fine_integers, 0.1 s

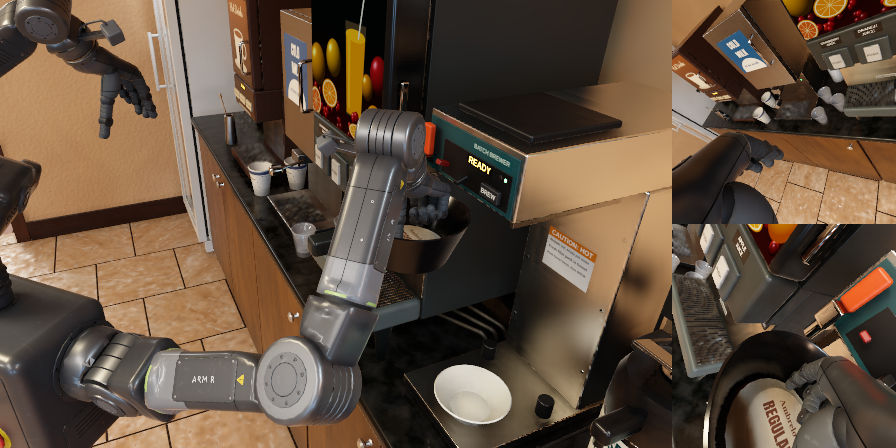R 293 -563 467, 0 -5 -100, 99 -13 1, 64, tips 12 -8 124, 16 100 125, 6 44 74, -10 40 66, -22 39 60. L 298 -45 583, 0 0 -100, -100 0 0, 96, tips 15 12 123, 21 -106 124, 4 -106 125, -13 -107 122, -28 -104 102. Camera -404 -716 887, 81 32 -49, 37 -93 0
29289,-56346,46695,23263,20469,-538,6437,1192,-757,12396,1646,9986,12479,631,4376,7401,-1020,4009,6614,-2161,3885,5953,29790,-4452,58327,-22209,22198,-10,9600,1504,1199,12309,2109,-10565,12424,399,-10619,12530,-1253,-10690,12154,-2813,-10437,10222

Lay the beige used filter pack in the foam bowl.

29259,-56439,46196,23517,20281,-595,8195,2495,-2411,11795,1193,10330,12326,632,4377,7412,-1027,4012,6559,-2106,3895,5900,29834,-4498,58334,-22206,22208,-15,9600,1504,1199,12309,2109,-10565,12424,399,-10619,12530,-1253,-10690,12154,-2813,-10437,10222
